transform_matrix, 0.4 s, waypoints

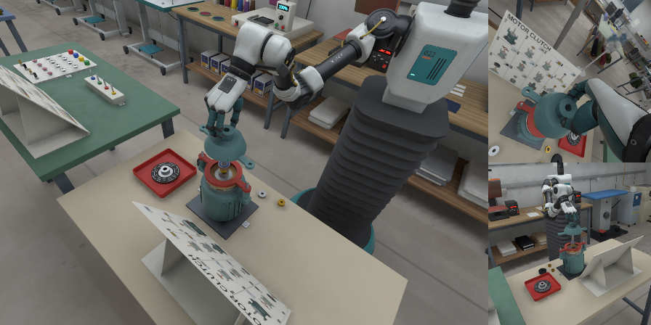R 564 -432 358, 0 0 -100, 98 -19 0, 33, tips 15 23 124, 24 72 125, 6 71 124, -10 43 56, -22 42 51. Base. Camera 1012 -171 770, -64 -28 -71, -48 87 8
matrix: 0.195 0.981 0.002 0.564 0.981 -0.195 0.001 -0.432 0.001 0.002 -1.000 0.358; gripper: 0.033; thumb: 0.015 0.023 0.124; index: 0.024 0.072 0.125; middle: 0.006 0.071 0.124; ring: -0.010 0.043 0.056; little: -0.022 0.042 0.051
base: 0.000 0.000 0.000

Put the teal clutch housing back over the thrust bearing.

matrix: 0.159 0.987 0.004 0.563 0.987 -0.159 -0.006 -0.437 -0.005 0.005 -1.000 0.314; gripper: 0.018; thumb: 0.018 0.056 0.112; index: 0.021 0.053 0.120; middle: 0.005 0.056 0.119; little: -0.021 0.041 0.052
